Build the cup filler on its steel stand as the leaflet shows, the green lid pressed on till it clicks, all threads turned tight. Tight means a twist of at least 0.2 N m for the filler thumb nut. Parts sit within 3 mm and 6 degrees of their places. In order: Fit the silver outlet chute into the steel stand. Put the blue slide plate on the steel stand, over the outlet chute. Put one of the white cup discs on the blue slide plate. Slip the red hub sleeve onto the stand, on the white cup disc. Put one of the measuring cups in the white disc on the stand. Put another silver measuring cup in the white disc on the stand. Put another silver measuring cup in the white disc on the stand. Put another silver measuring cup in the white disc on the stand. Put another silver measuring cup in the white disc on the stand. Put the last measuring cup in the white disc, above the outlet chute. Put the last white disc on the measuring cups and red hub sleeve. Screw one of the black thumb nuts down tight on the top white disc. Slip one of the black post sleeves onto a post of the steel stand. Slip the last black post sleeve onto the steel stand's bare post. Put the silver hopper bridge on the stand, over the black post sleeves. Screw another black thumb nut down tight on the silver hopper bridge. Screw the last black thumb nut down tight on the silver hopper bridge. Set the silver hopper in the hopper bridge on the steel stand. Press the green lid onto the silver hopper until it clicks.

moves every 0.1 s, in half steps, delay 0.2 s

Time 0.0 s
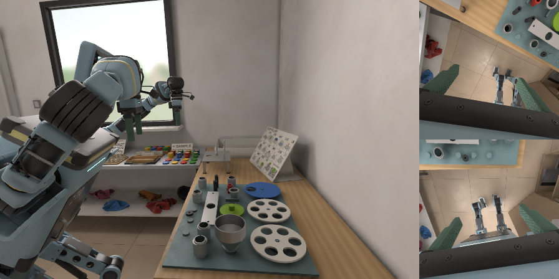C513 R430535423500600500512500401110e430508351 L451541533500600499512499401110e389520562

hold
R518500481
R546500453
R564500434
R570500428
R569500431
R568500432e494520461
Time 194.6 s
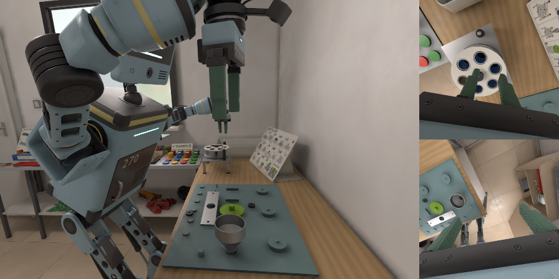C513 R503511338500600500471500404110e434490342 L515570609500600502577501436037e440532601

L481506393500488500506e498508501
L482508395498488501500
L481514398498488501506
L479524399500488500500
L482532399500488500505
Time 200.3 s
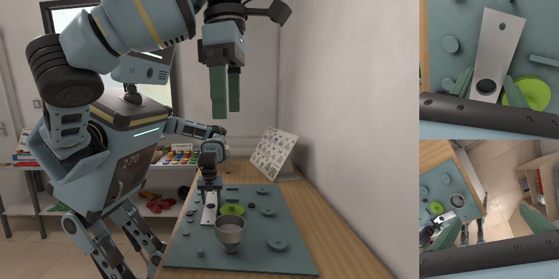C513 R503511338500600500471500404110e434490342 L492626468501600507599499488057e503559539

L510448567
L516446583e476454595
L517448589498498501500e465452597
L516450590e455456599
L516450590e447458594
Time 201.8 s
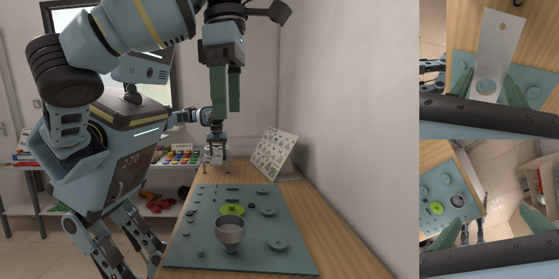C513 R503511338500600500471500404110e434490342 L503586533501600505599500489057e462534594

L519470595
L520486599e447500518
L521496601498498501500e454506513
L521498601497498499500
L521498601
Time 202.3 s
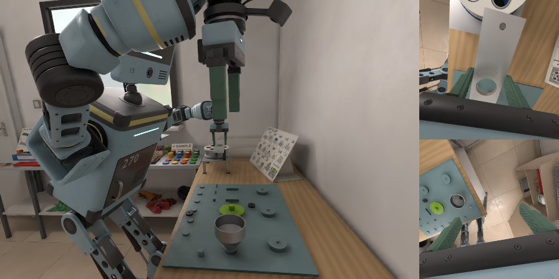C513 R503511338500600500471500404110e434490342 L507578557500600504599500490057e445532600

L521498601
L521498601
L521500601498498501500
L521506601e504502499
L521512598e509508499
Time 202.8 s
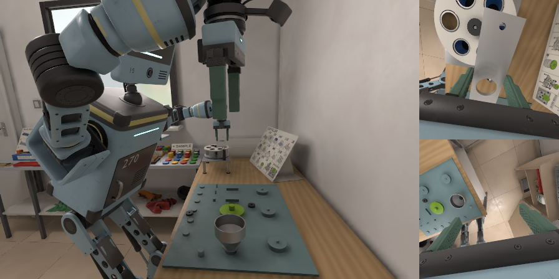C513 R503511338500600500471500404110e434490342 L513578588500600502600500491057e438532601

L519520581
L515524560
L508516531500500500500
L503504508
hold
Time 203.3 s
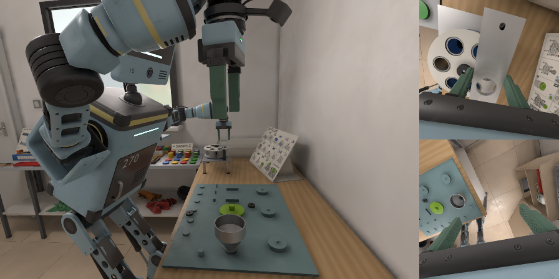C513 R503511338500600500471500404110e434490342 L517583610499600502600501492057e440532601

hold
hold
hold
L502504499499500498500
L500510500
L500512500497500499500
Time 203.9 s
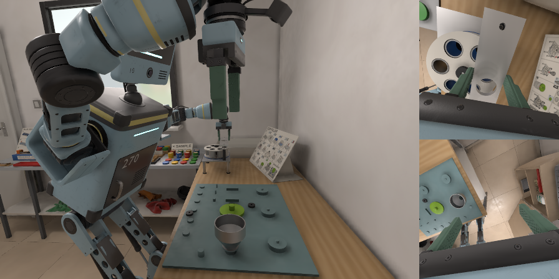C513 R503511338500600500471500404110e434490342 L517583610500600501600500492057e441532601

L500508500
L499506498
L499506498
L500506500
L500506500
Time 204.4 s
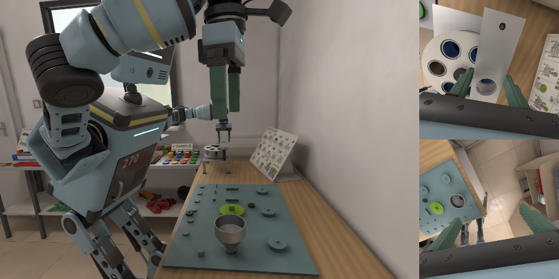C513 R503511338500600500471500404110e434490342 L517586610500600500600500491057e440532601

hold
hold
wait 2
L500500500
L500502500
L500504500499500498500
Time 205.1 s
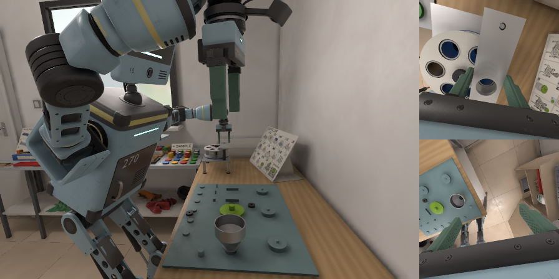C513 R503511338500600500471500404110e434490342 L517588610500600500600500491057e440532601

L500506500
L500506500
L500506500
L499506498
L499504498
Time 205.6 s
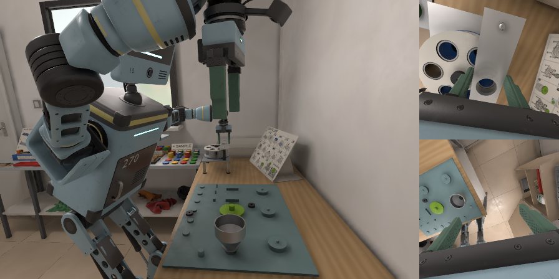C513 R503511338500600500471500404110e434490342 L517589610501600500600499492057e440533601

hold
hold
L500502500500500500510
L500502500500500500507
hold
hold
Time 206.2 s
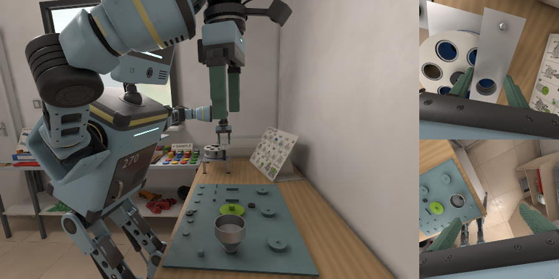C513 R503511338500600500471500404110e434490342 L517590610501600500600499491059e440532601

L501484497500498500500
L501458490500496500500
L503444467500490500500
L506446436500478500500
L511456411501472502497
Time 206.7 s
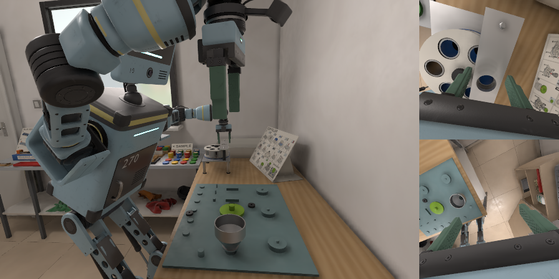C513 R503511338500600500471500404110e434490342 L517588610501600500600499493064e440532601

L512468401499468503500
L512482397498466501496
L512494397500466500500
L513506396500466500497
L514516398497466499500
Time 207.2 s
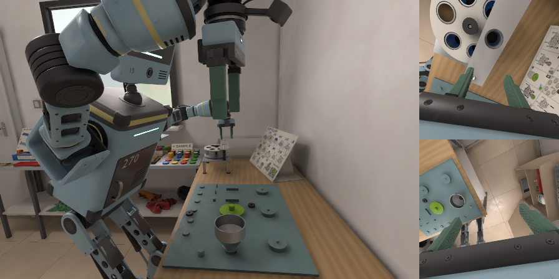C513 R503511338500600500471500404110e434490342 L520576589501600501599499516058e445532600

L513526399497466499500
L510534402498466501500
L510538402498468501495
L512540401500468500500
L513540403500468500497e561506470
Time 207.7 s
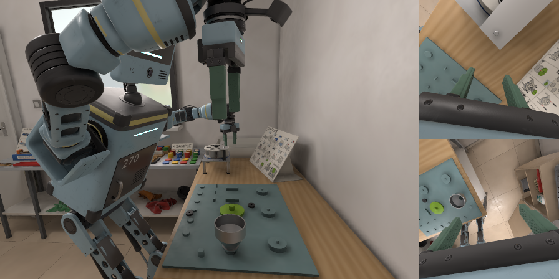C513 R503511338500600500471500404110e434490342 L524581558501600501587499549055e457533596

L513538403498468501500
L513536403499468498497
L510540402500468500500
L510540402500468500500
L513538403499468498500
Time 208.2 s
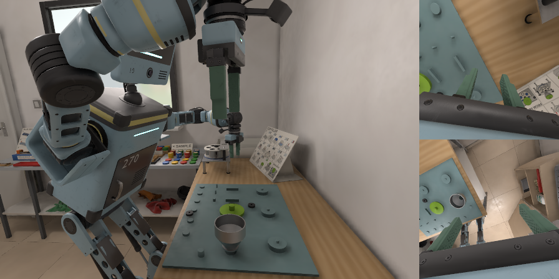C513 R503511338500600500471500404110e434490342 L528592532501600501569499573044e474536586

L513538403497468499500e560514435
L513538403498468501500
L512538401500468500500
L510540402500468500500
L511540404499468498500
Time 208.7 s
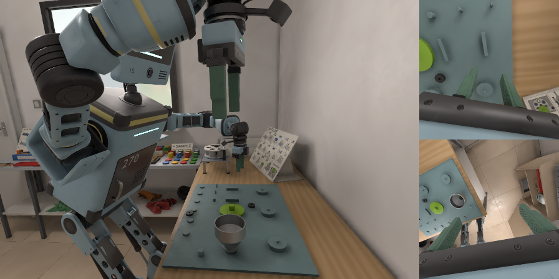C513 R503510338500600500471500404110e434490342 L532603505500600500544500590044e491540570

L513540403499468498500
L511540404500468500500
L511542404500468500500
L511544414499472498500
L508542432499478498500
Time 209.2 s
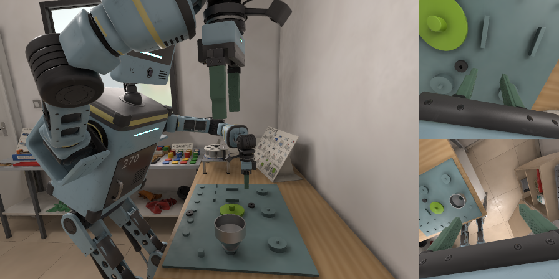C513 R503510338500600500471500404110e434490342 L535614478499600501514499599044e503548547

L506534458499486498500
L503516483
hold
hold
hold
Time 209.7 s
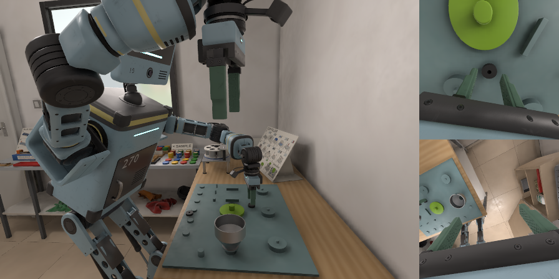C513 R503511338500600500471500404110e434490342 L537623463500600500497500600044e506554531

L500510500e500498500
L500522500e499504496
L500528500e498510497
L499528503
L501518502
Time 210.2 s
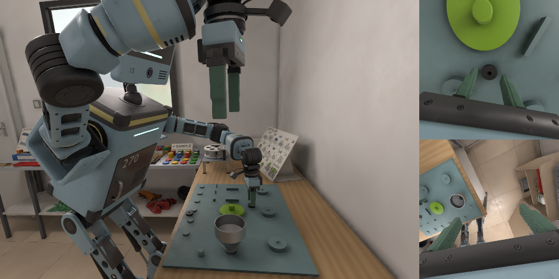C513 R503510338500600500471500404110e434490342 L538625463500600500497500600044e506554531

L500504500
hold
L500500500501500502476
hold
hold
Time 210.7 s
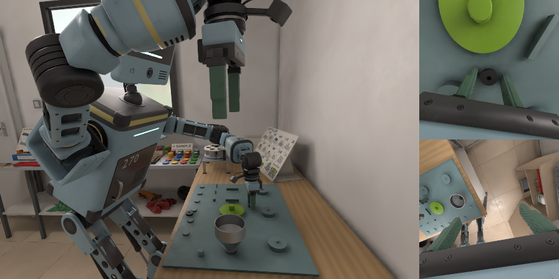C513 R503510338500600500471500404110e434490342 L537629463500600500497500600044e505556531

hold
hold
hold
L500478500
L498454504500498500500
L495440525499486498500
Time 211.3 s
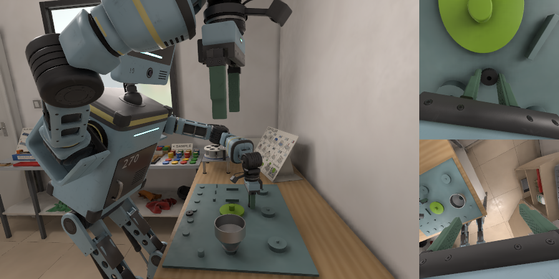C513 R503511338500600500471500404110e434490342 L537629463499600501497499600030e505556530

L490440550500474500500
L489446564498466501500
L487456571499464503500
L487464571501464502500
L487468571501462502500
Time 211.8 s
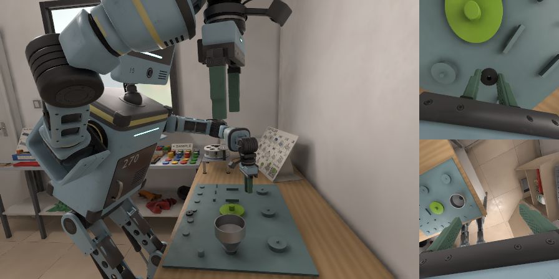C513 R503511338500600500471500404110e434490342 L535614474500600500477500597030e504550542

L487470571500462500500
L488470573500462500500
L487474571501464502500
L487478571501464502500e466478558
L487478571500462500500
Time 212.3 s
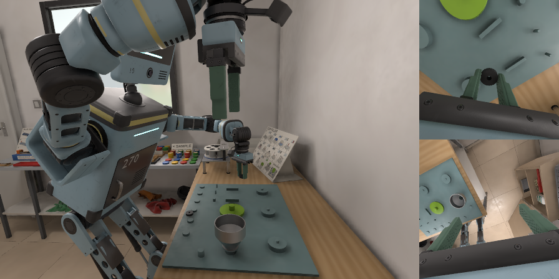C513 R503511338500600500471500404110e434490342 L531605494500600500444500583030e497546560

L487476571500462500500
L487478571501462502500
L488476570501462502500
L488476573500462500500
L487478571500464500500
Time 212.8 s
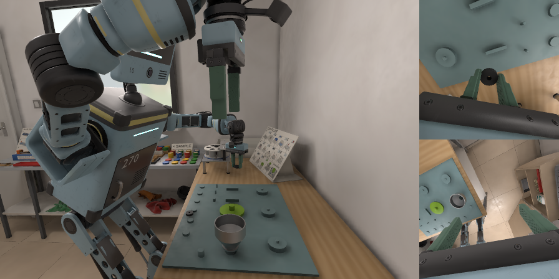C513 R503511338500600500471500404110e434490342 L527599513500600500419500558030e486541576

L487478571500464500500
L487478571500462500500
L487476571500462500500
L488476570501464502500
L488478570501464502500
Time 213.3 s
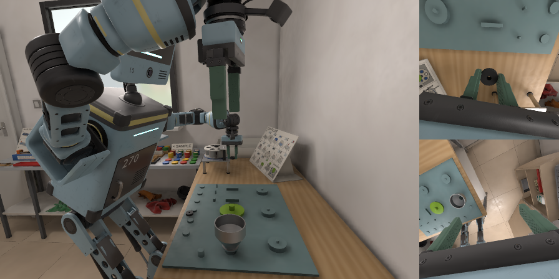C513 R503511338500600500471500404110e434490342 L523592533500600500403500526030e472537588

L488478570500462500500
L488478573500462500500
L487478571500462500500
L487478571500462500500
L487480571500464500500
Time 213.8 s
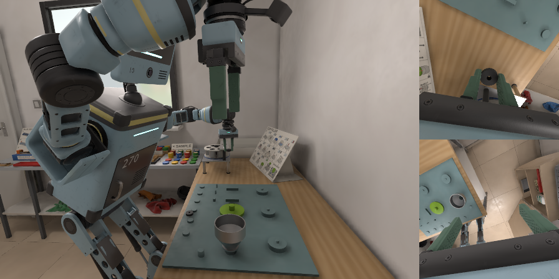C513 R503511338500600500471500404110e434490342 L520586552500600500400500490030e458533596

L488486570498464501500
L488492570500462500500e461502513
L488502565501466502500e465502509
L491510556500472500500
L495508532500482500500
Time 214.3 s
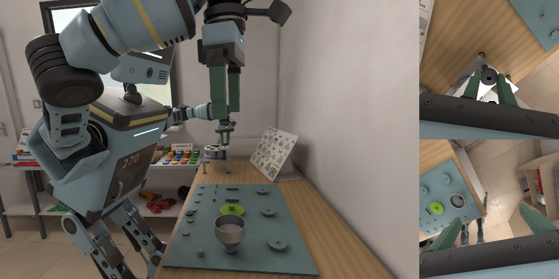C513 R503511338500600500471500404110e434490342 L516582571500600500410500456030e445531600

L498502511
hold
hold
L502506499
L502512499
L500512500
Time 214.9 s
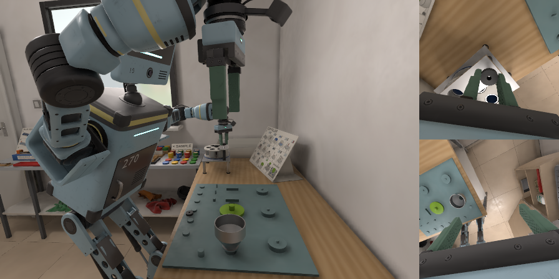C513 R503511338500600500471500404110e434490342 L514583577500600500415500447030e441531601

L500510500
L499510498
L499512498
L500508500
hold
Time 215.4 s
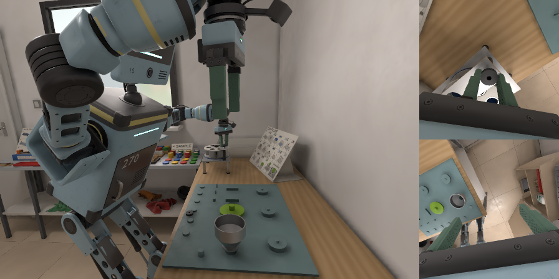C513 R503511338500600500471500404110e434490342 L514586577500600500415500447030e441531600

hold
L500502500500542500500
L500502500500586500500
L500502500500602500500
L500502500500602500500e503508501
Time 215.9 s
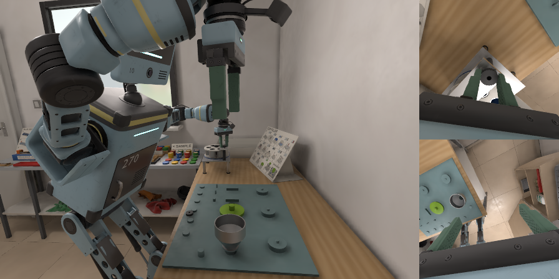C513 R503511338500600500471500404110e434490342 L514587577500600500409500458030e441531601

L500502500500602500500
L500502500500602500500
L500502500499602498500
L500502500499602498500
L500502500499602498500
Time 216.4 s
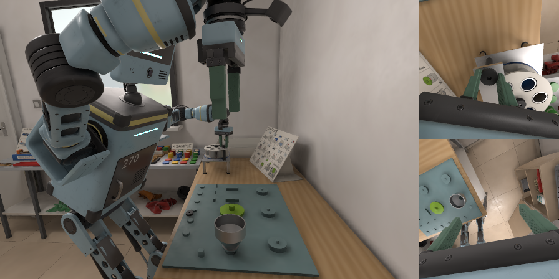C513 R503511338500600500471500404110e434490342 L514587577499600500413499550030e442531600

L500502500499602498500
L500502500499602498500e498504501
L500502500499602498500
L500502500499602498500
L500502500499602498500
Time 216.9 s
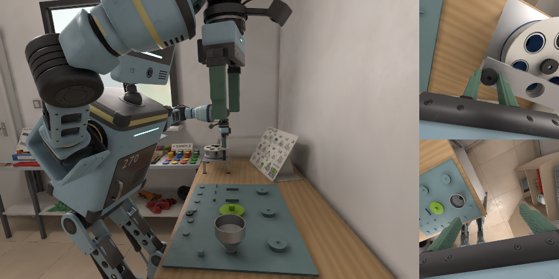C513 R503511338500600500471500404110e434490342 L514587577499600500501500600030e442531600

L500502500499602498500
L500502500499602498500e498506501
L500502500499602498500
L500502500500602500500
L500502500500602500500
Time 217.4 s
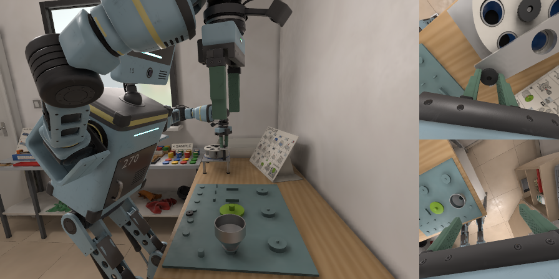C513 R503511338500600500471500404110e434490342 L514587577500600500577500564030e441531600

L500502500500602500500
L500502500500602500500
L500500500500602500500e503506501
L500500500499602498500
L500500500499602498500
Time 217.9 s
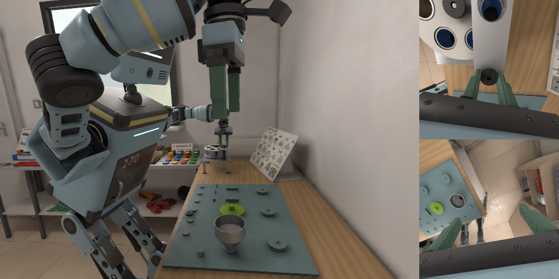C513 R503511338500600500471500404110e434490342 L514587577500600500593500464030e441531600

L500500500499602498500
L500500500499602498500
L500500500499602498500
L500500500499594498500e498506501
L500500500499560498500
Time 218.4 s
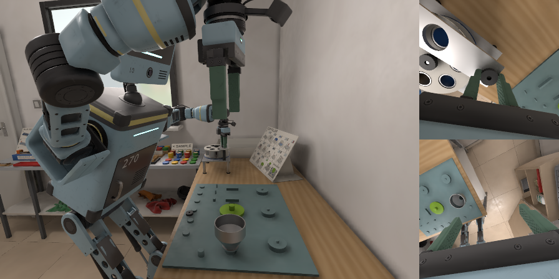C513 R503511338500600500471500404110e434490342 L514587577499600500524500403030e441531600

hold
hold
hold
L500500500500500500510
L500500500500500500509
hold
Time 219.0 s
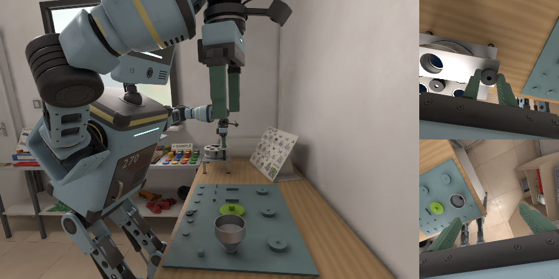C513 R503511338500600500471500404110e434490342 L514587577500600500488500401030e441531600

hold
hold
L502504499
L502508499500494500500
L500506500500458500500
L500502500500418500500
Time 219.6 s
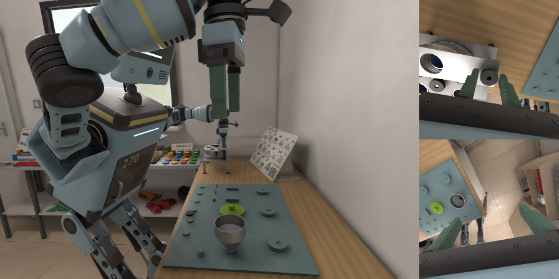C513 R503511338500600500471500404110e434490342 L514587577500600500488500401039e441531600

L500500500500400500500
L500500500500398500500
L500500500498398501500
L500500500498400501500e497506502
L500500500500398500500
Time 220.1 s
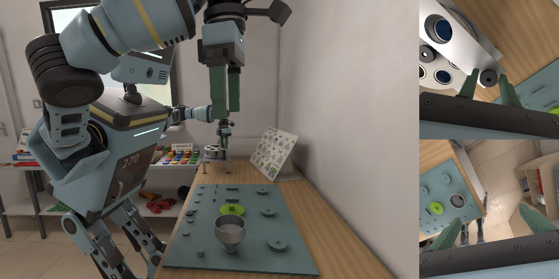C513 R503511338500600500471500404110e434490342 L515588577500600501547501411039e442531600

L500500500500398500500
L500500500500398500500
L500500500500398500500
L500500500500398500500
L500500500500398500500e498504501
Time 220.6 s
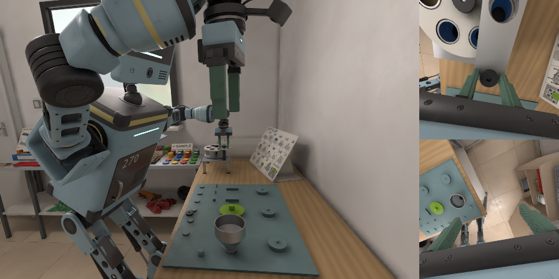C513 R503511338500600500471500404110e434490342 L515588577500600500600500497039e441531600

L500500500500400500500
L500500500500400500500
L500500500498398501500
L500500500498398501500
L500500500501398502500e503506501
